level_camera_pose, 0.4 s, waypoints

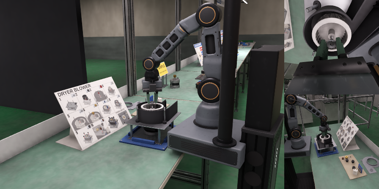R 39 360 1203, 0 100 0, 100 0 7, 26. Base. Camera 550, -1 26 96, 100 3 0
R510590551500600500600500507026 B500500500

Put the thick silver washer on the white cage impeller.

R510593551500600500600500507000
